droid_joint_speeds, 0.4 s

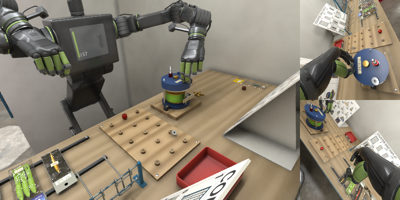R joints 137 75 -111 130 -84 69 -148, 384 -241 233, 0 0 -100, 91 42 0, 13, tips 18 27 106, 18 67 108, 6 43 74, -10 40 66, -22 39 60. L joints 104 46 -103 86 118 -55 -32, 541 161 146, 0 0 -100, -43 91 0, 14, tips 15 -32 124, 24 -62 126, 7 -61 125, -10 -40 66, -22 -39 60. Torso joints 358. Base. Camera 920 -343 408, -67 55 -49, 66 75 -7

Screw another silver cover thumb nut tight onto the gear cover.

[0.00, 0.00, 0.00, 0.00, 0.00, 0.00, 0.00, 0.86, 0.000, 0.000, 0.000, 0.000, 0.000, 0.000, 0.000, 0.000, 0.000, 0.000, 0.000, 0.000, 0.000, 0.000, 0.000, -0.23, -0.21, 0.30, -0.49, 0.34, -0.59, -1.04, 1.00, 0.001, -0.024, -0.007, -0.004, 0.016, -0.005, -0.002, 0.011, -0.006, 0.000, 0.000, -0.005, 0.000, 0.000, 0.000, 0.000, 0.000, 0.000, 0.000]
